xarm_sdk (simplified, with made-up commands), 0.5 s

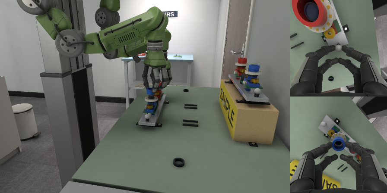R 335 -119 138, 0 0 -100, -68 74 0, 28, tips 18 -22 146, 18 22 147, -18 10 143, -18 -10 143. L 326 130 78, 1 1 -100, -91 42 -1, 13, tips 19 14 146, 18 -15 146, -18 -6 142, -18 5 142. Base. Camera 471 -873 366, -22 92 -33, 97 22 -2
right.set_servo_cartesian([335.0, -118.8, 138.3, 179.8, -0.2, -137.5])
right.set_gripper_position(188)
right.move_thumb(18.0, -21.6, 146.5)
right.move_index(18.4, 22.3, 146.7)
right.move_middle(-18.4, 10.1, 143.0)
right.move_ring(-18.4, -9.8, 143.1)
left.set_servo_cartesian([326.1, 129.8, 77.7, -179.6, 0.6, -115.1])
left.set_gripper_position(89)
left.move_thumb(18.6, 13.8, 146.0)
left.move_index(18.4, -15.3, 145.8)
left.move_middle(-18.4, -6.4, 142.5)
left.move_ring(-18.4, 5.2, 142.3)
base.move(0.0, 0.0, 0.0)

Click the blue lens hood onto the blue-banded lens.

right.set_servo_cartesian([335.6, -117.8, 128.4, 180.1, -0.5, -137.5])
right.set_gripper_position(85)
right.move_thumb(19.0, -14.5, 144.7)
right.move_index(17.4, 11.3, 143.7)
right.move_middle(-18.4, 11.6, 144.1)
right.move_ring(-18.4, -10.2, 143.0)
left.set_servo_cartesian([327.5, 129.6, 65.1, -180.7, 0.9, -115.2])
left.set_gripper_position(0)
left.move_thumb(18.6, 1.2, 140.7)
left.move_index(18.4, 3.5, 137.6)
left.move_middle(-18.4, 2.2, 138.4)
left.move_ring(-18.4, -3.2, 138.2)
base.move(0.2, 0.1, 0.0)
